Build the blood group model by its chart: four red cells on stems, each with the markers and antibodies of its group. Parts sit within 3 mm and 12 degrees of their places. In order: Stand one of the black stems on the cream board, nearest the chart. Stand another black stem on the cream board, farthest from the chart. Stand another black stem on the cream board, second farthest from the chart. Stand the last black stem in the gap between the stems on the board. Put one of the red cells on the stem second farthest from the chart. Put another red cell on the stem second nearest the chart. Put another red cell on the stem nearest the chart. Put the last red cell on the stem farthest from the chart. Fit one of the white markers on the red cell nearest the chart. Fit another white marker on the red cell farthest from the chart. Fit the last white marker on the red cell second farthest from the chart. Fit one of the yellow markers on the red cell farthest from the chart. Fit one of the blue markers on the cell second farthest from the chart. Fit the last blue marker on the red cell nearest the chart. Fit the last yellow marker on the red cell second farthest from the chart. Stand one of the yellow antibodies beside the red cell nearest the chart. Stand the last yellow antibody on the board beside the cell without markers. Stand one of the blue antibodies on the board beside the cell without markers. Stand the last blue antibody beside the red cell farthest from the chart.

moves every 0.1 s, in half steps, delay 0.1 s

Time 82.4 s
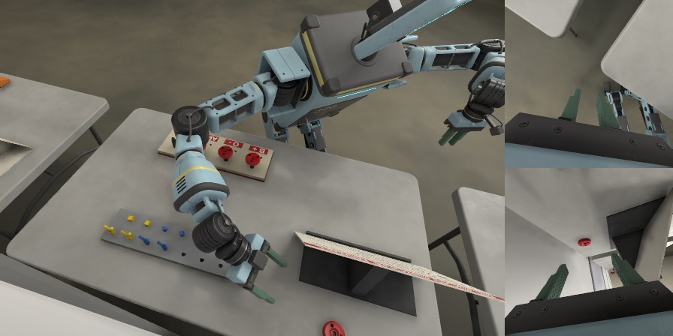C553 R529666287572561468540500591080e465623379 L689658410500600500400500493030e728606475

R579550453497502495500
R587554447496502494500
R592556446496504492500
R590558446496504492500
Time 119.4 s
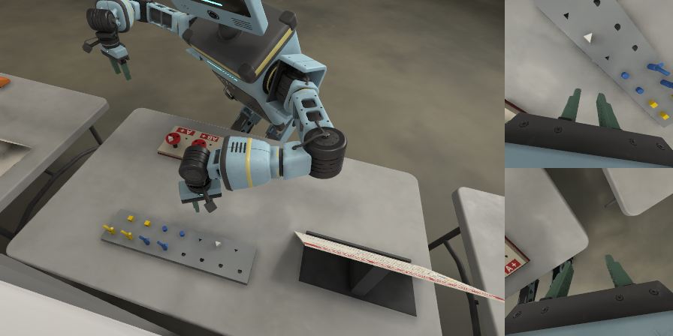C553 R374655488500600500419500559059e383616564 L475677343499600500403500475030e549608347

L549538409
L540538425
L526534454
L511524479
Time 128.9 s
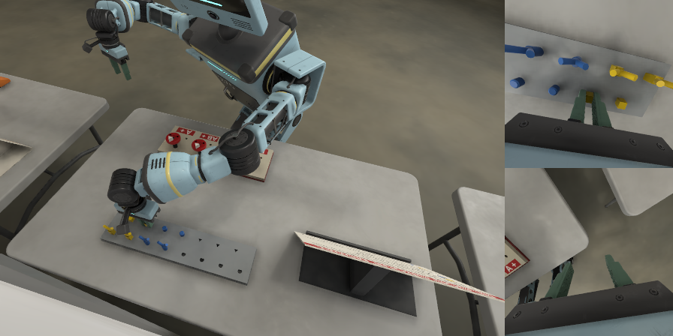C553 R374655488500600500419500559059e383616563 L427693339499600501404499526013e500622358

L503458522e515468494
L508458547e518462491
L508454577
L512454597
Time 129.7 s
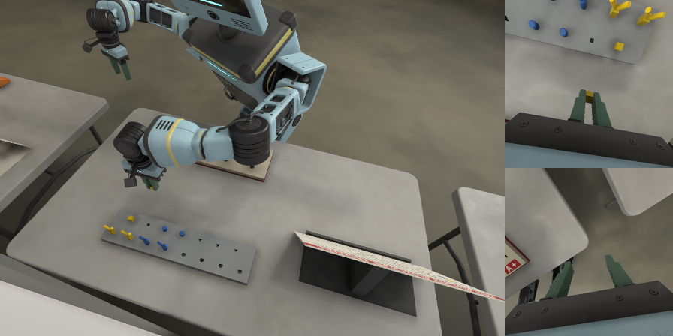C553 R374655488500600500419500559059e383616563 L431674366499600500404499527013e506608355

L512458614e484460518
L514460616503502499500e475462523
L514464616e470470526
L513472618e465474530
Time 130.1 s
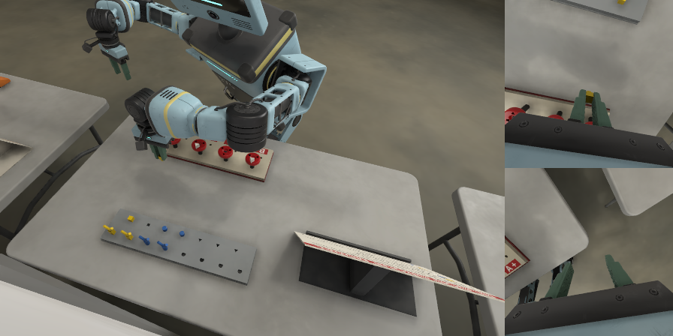C553 R374655488500600500419500559059e383616563 L434665391499600500404499527013e503599359

L514490616
L514510614501502498500
L511536594
L506552570
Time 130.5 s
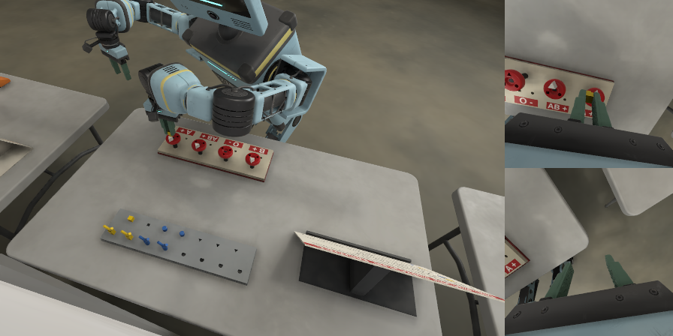C553 R374655488500600500419500559059e383616563 L437662416500600500404500528013e493595366

L504550537
L500534513
L499518502
hold
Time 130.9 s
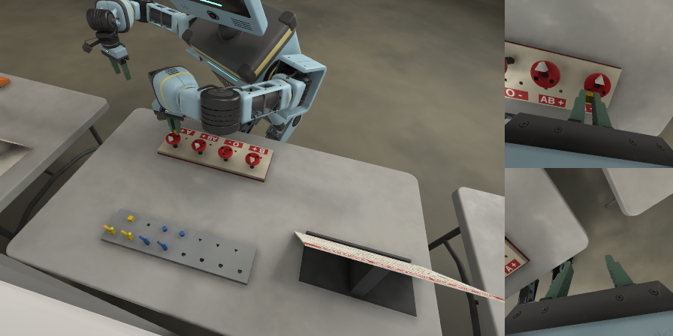C553 R373655488500600500419500559059e383616563 L438672426501600501404501528013e487600370

hold
hold
L501502498
L499504497499500502500
L499508497
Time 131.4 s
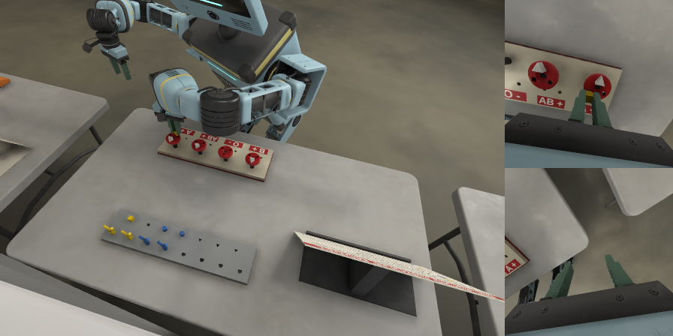C553 R374655488500600500419500559059e383616563 L438673426501600501404500528013e487600370

L501510498
L500510500
L500510500
L500512500e496496505
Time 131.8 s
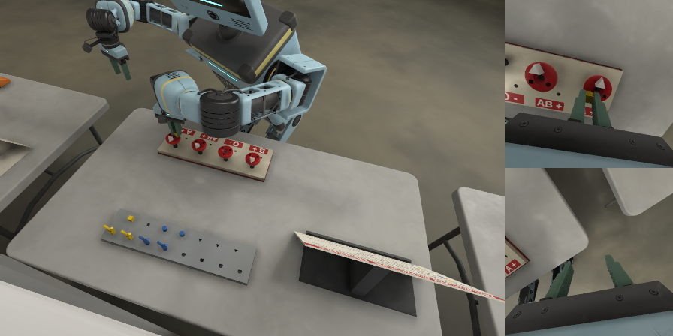C553 R374655488500600500419500559059e383616563 L438675426500600500404500528013e487601370

L500512500500502500500e497500503
L500510500
L500508500
hold
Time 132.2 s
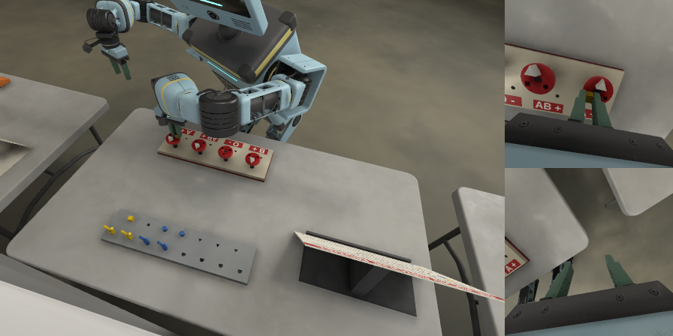C553 R374656488500600500419500559059e383616563 L438677426500600500404500529013e486602370

hold
L500500500
hold
hold
hold
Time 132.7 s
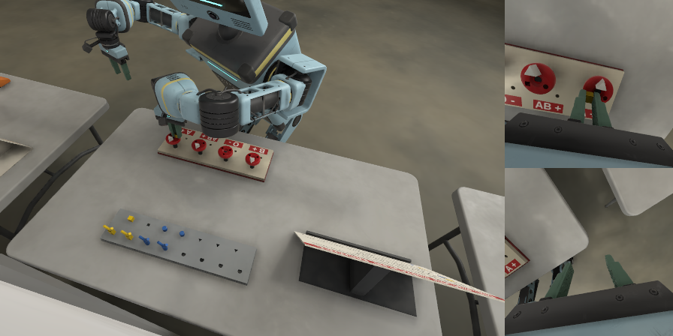C553 R373655488500600500419500559059e383616563 L438677426500600500404500529013e486602370

L500500500500500500510
L500500500500500500507
hold
hold
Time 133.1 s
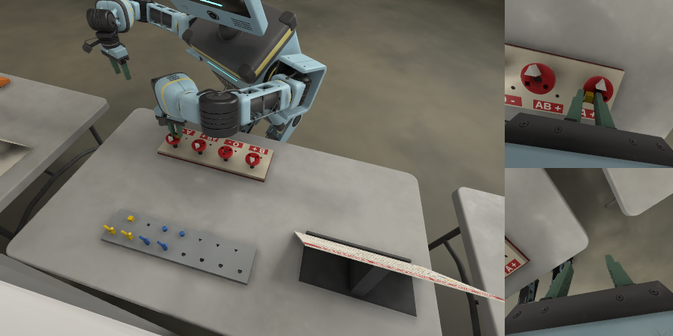C553 R374655488500600500419500559059e383616563 L438677426500600500404500529020e486602370

hold
L500490500
L500476500500500500509
L500460487
L501450466
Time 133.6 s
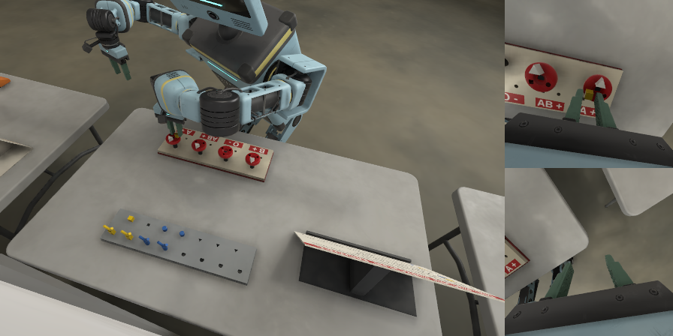C553 R373655488500600500419500559059e383616563 L438674425500600500404500529028e487601370

L503446435500498500500
L505448409
L505462390
L506484382e561502462
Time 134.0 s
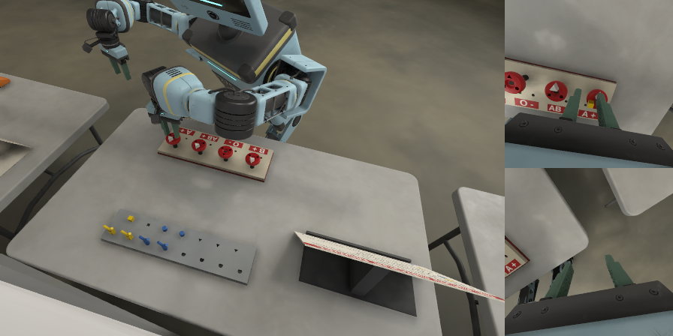C553 R374655488500600500419500559059e383616563 L439662406499600500404499528029e500597361

L507504380501498498500e556510466
L507520380
L505534384
L505540386
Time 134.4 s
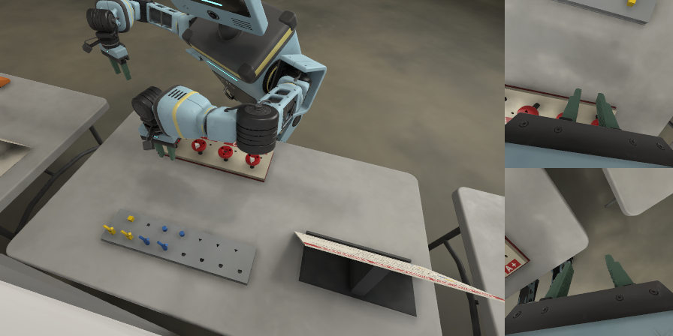C553 R374655488500600500419500559059e383616564 L440664384500600501404500528029e509599356

L504544387
L504544387497498501500
L506546388
L506548388e511526493
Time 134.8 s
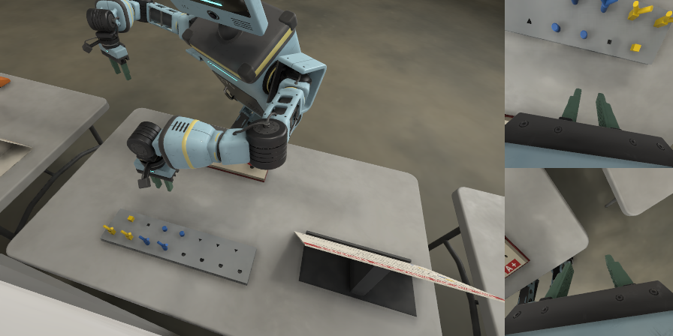C553 R374655488500600500419500559059e383616564 L440674359499600501404499527029e515607351

L505546396
L503544408
L503540435
L499532466
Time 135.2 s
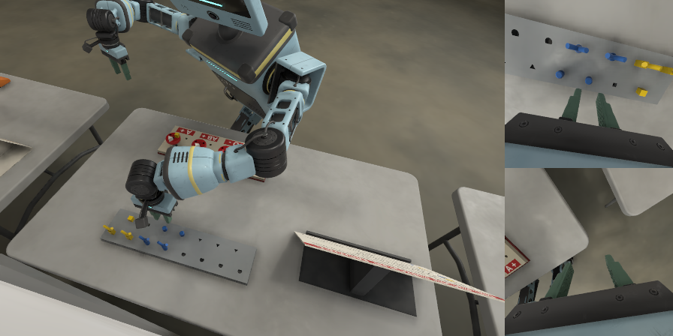C553 R374655488500600500419500559059e383616563 L442685336499600501404499526029e516615350

L497518489
hold
L500500500
hold
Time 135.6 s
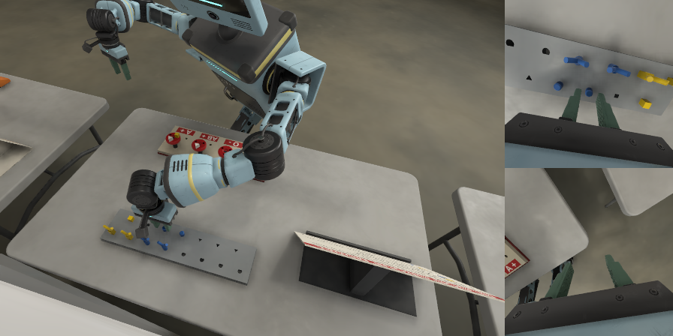C553 R374655488500600500419500559059e383616563 L442688335499600501404499527029e515617351

L500500500
L500512500
L500528500
L497530501
L497518501500500500471
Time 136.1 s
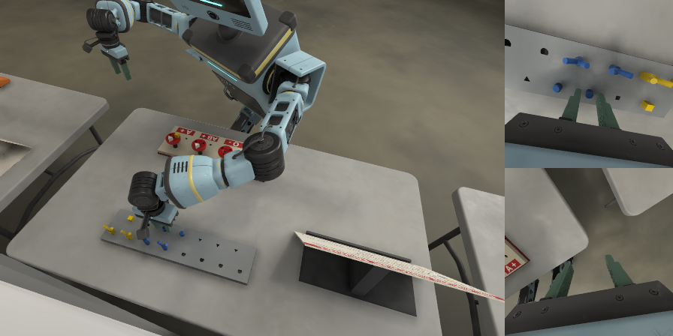C553 R374655488500600500419500559059e383616563 L442691335499600500404499526029e515618351

L500506500
hold
hold
hold
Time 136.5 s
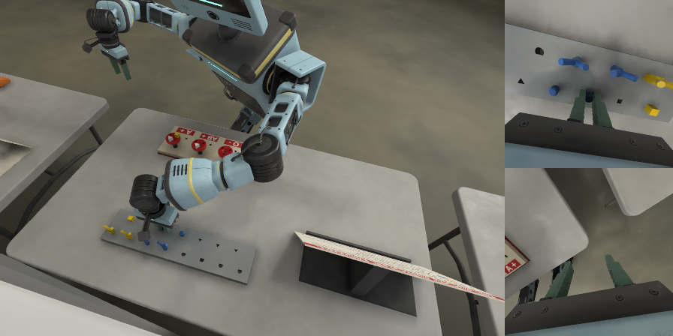C553 R374655488500600500419500559059e383616563 L441693335499600500404499526013e514619351

L500488500
L500470500
L503460516
L506458538
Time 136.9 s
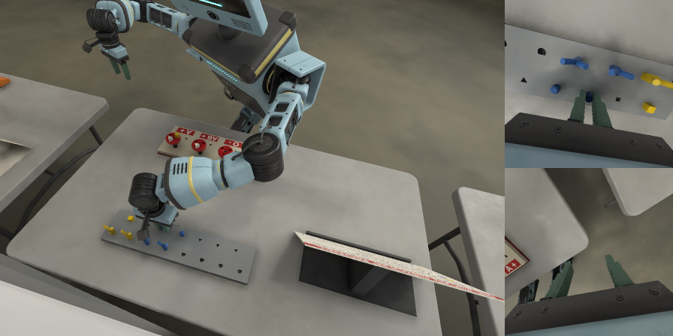C553 R374655488500600500419500559059e383616563 L441690335499600500404499526013e515618351

L511458563
L515456587e520464496
L516454602e518464497
L518456611e512466502
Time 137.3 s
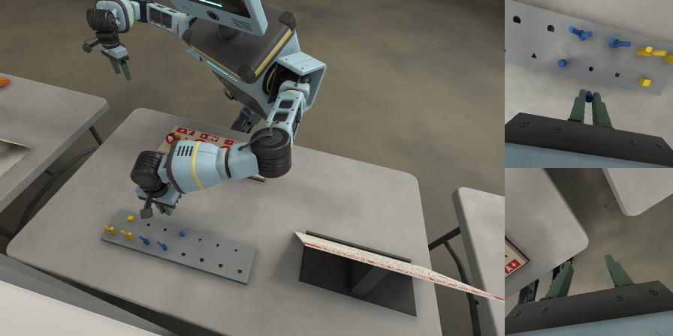C553 R374656488500600500419500559059e383617563 L444679350499600500404499527013e520609350

L519458612503500499500e503466505
L520460610
L518458611
L517460613
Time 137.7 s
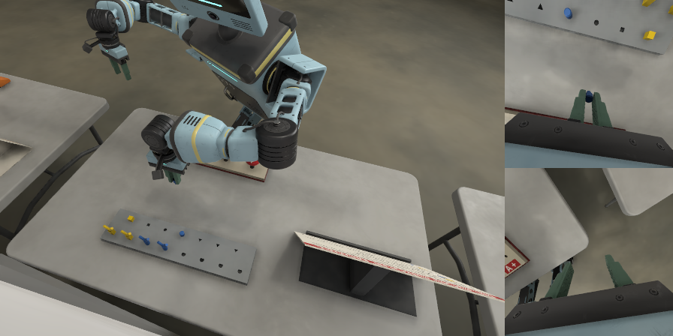C553 R374656488500600500419500559059e383617563 L448671371499600500404499527013e521604350

L518464616501502498500e471464518
L519470614e463466521
L520484616e456476523
L520502616e449480527
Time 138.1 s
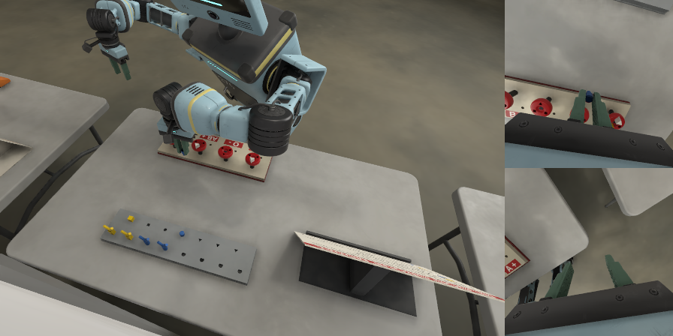C553 R374655488500600500419500559059e383616563 L452663396500600500404500528013e515597354

L518522603
L515544581
L510550552
L504540520502502501500
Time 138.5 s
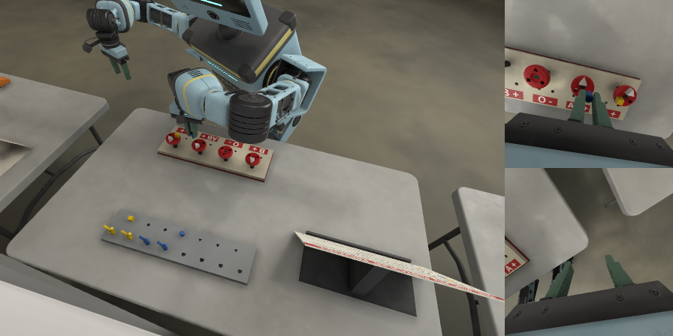C553 R374655488500600500419500559059e383616563 L456667418501600500404501528013e503595360

L501524504
hold
hold
hold
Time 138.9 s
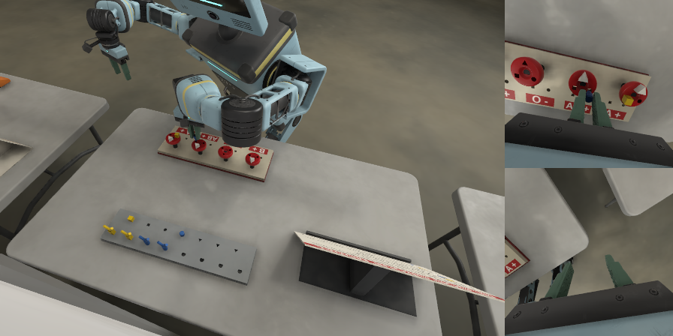C553 R374655488500600500419500559059e383616563 L457673420500600501404500528013e500599361

hold
L501500498500498500500
L499504497500496500500
L499506497499494502500
L498508499
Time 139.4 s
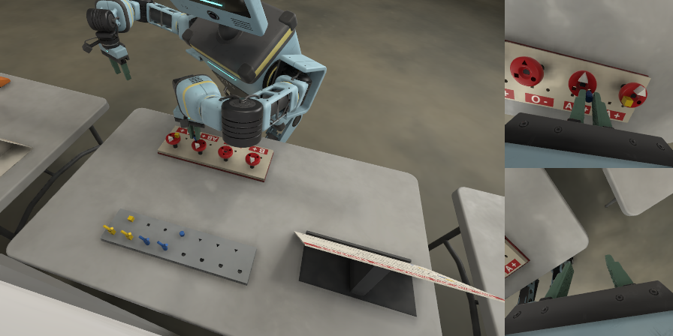C553 R374655488500600500419500559059e383616563 L457674420500600500403500526013e500599360

L500510500
L500512500
L500512500
L500512500
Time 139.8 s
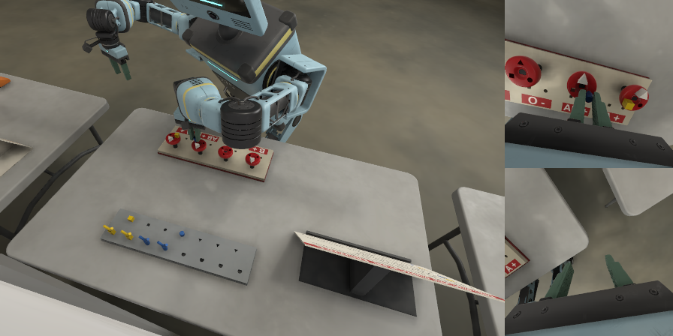C553 R374655488500600500419500559059e383616563 L457676420500600500403500525013e500600360

L500512500
L500508500
hold
hold
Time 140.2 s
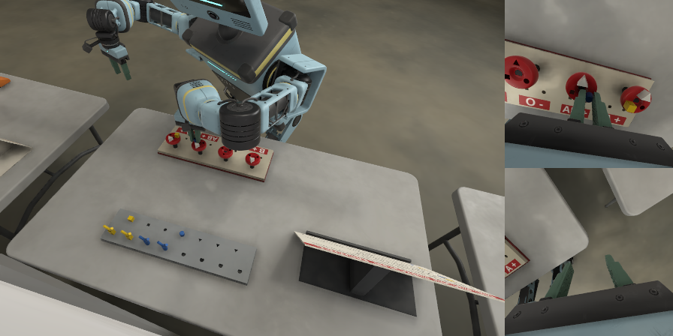C553 R374655488500600500419500559059e383616563 L457677420499600500403499525013e500601360

L500500500
hold
hold
hold
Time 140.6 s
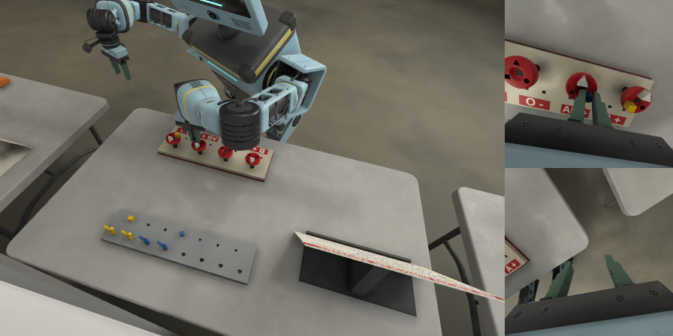C553 R374655488500600500419500559059e383616563 L457677420500600500403500525013e499601360

L500500500500500500510
L500500500500500500508
L500498500
L500486500
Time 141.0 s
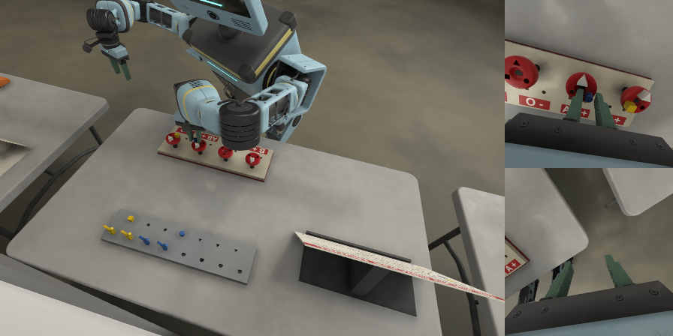C553 R374655488500600500419500559059e383616563 L457677420500600500403500525021e499601360

L503472497
L515466480500504500500
L530468460500508500500
L548468434501518498500
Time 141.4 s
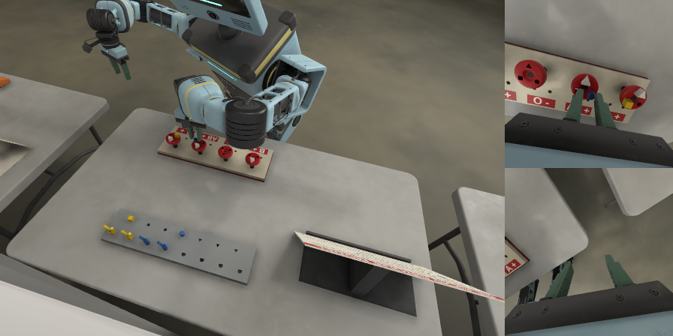C553 R373656488500600500419500559059e383616563 L459671417499600500404499527021e503599359

L561470413501526498500e613496460
L570474405501530498500e631502462
L572474404500532500500e635510474
L573476402499532497500e634516484
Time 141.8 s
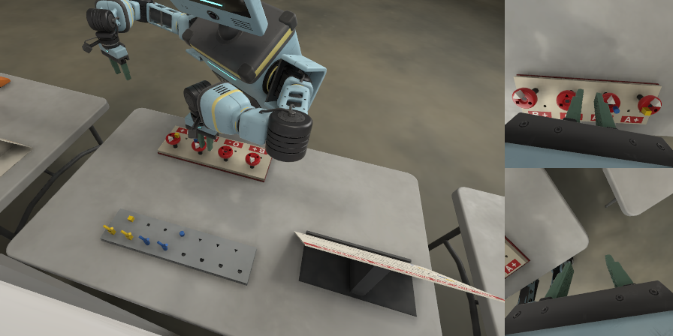C553 R374655488500600500419500559059e383616563 L472665399499600501411499546021e526598350

L574478400499532497500e632522496
L574478398499532497500e629528505
L572480400498530499500e617528516
L570480399498530499500
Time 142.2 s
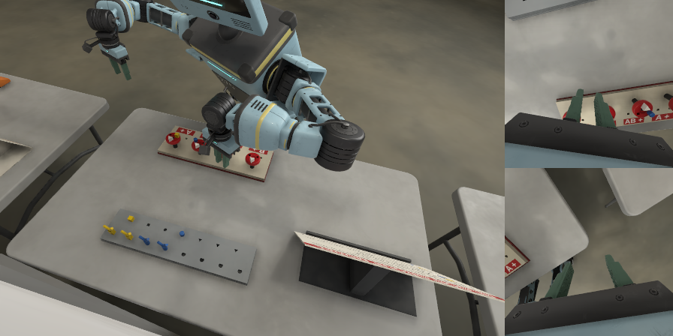C553 R374655488500600500419500559059e383616563 L490660375499600500426499568021e563605350

L572482400499530497500
L565484406499528497500
L558486416501524498500
L541490440501514498500
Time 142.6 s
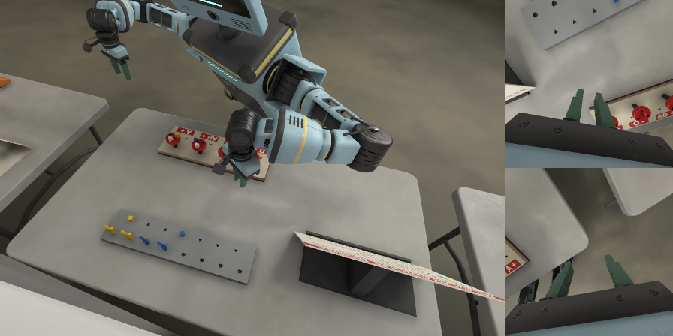C553 R374655488500600500419500559059e383617563 L503657357499600500440499580021e577610354

L525494462498506499500
L511498480
hold
hold
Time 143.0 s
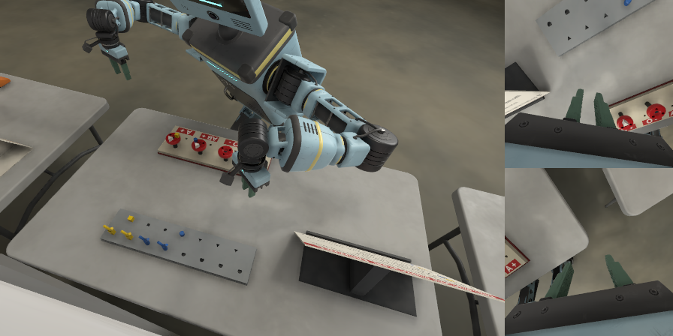C553 R374655488500600500419500559059e383617563 L507656350500600500444500583021e583613357

hold
hold
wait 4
B500499502
B500497508
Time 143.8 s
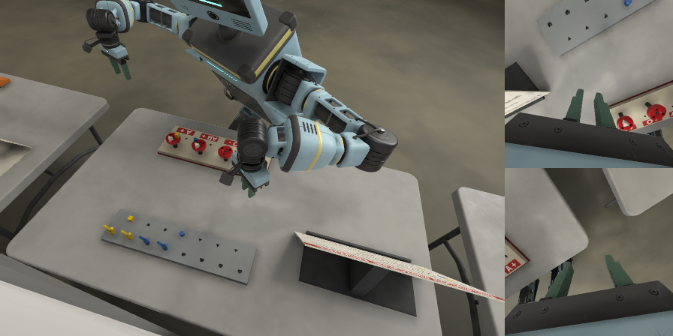C553 R374655488500600500419500559059e383617563 L507656350500600500444500583021e582613357

L497500501 B500495518
B500492528
B501488538
B501485547
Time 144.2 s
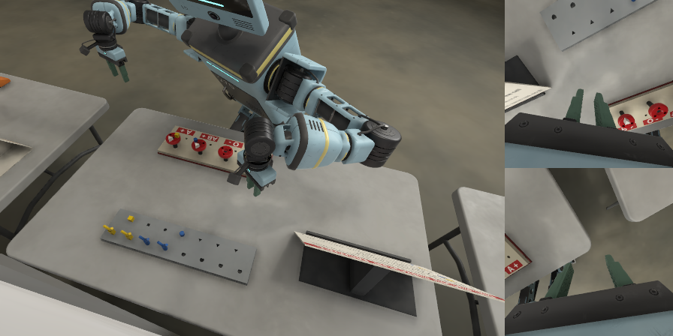C553 R372655482500600500416500555059e378617558 L513656351500600500440500580021e587613362

B501483555
L500500500 B501481561
B502479567
B502477573
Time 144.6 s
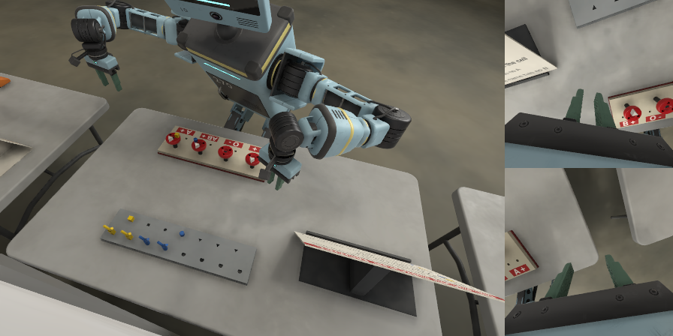C553 R370655464500600500409500540059e363617540 L529656358500600500428500569021e601613380

B502476576
B502476579
B503476580
B503475580
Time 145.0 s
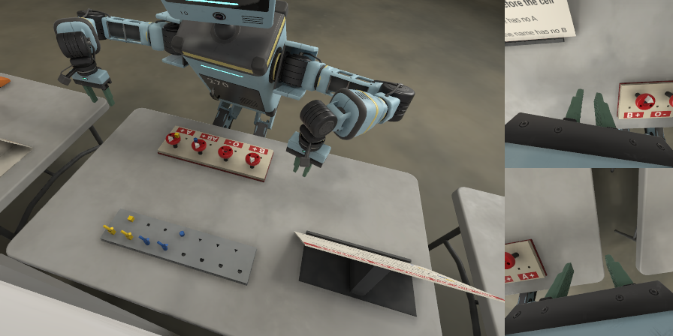C553 R371655439500600500402500519059e347617511 L551656371500600500414500551021e615613410

B502476578
B502477575
B502478571
B502479566
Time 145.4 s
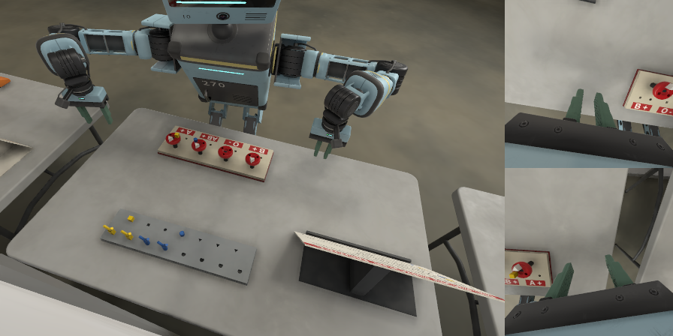C553 R379655410500600500400500492059e337617470 L571656393500600500404500527021e623613451

B501482558
B501484551
B501487543
B501490534
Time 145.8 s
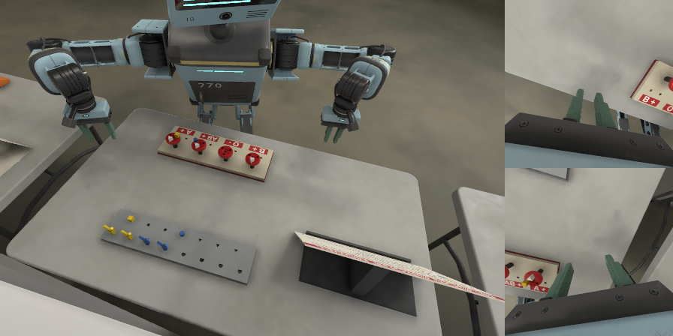C553 R389655394500600500403500475059e337617447 L580656409500600500400500510021e622613473

B500493524
B500496515
hold
hold
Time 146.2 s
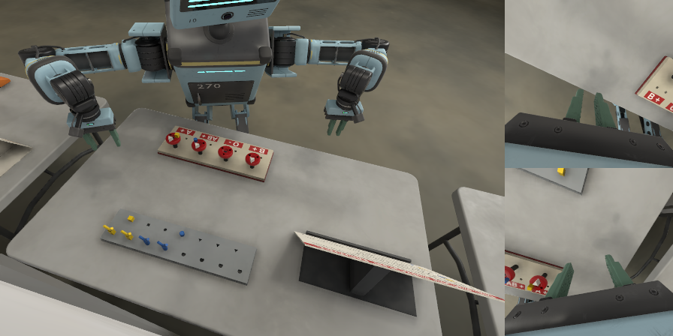C553 R393656388500600500405500469059e338617440 L583656415500600500400500503021e622613480

hold
hold
R509504492500500500470
R523508480500504500500
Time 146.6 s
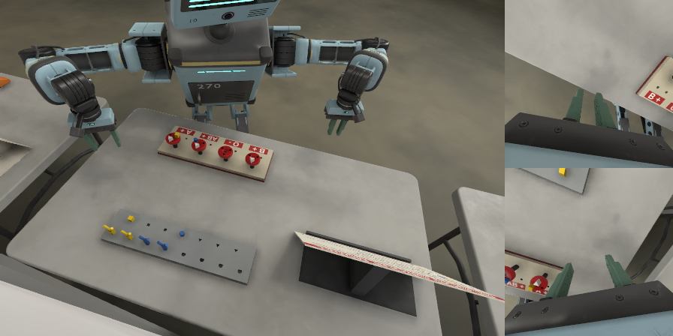C553 R393655388500600500405500469059e338617440 L584656415500600500400500503021e622613480

R544514462500512500500
R563522445500520500500
R575530432500526500500
R584534425500532500500
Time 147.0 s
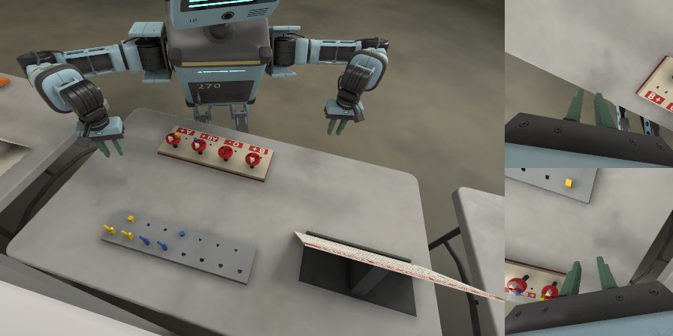C553 R402659380500600500403500477029e343616429 L584656415500600500400500503021e622613480

R589534422499534502500e577500410
R589536422497534501500e580500419
R589536422498534499500
R589536424498534499500
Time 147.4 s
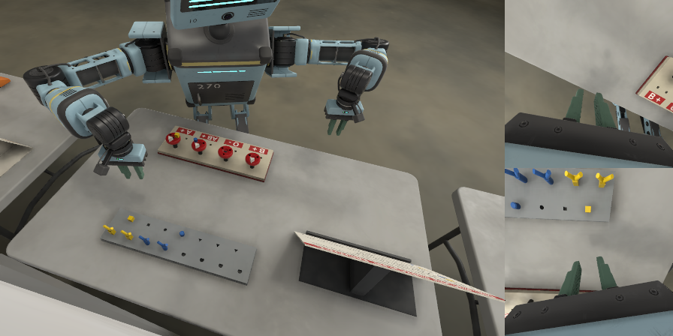C553 R421666364499600501400499501029e359617410 L584656415500600500400500503021e622613480

R589538422498534499500
R587538424498534499500
R587540424498534499500
R584540425499532502500
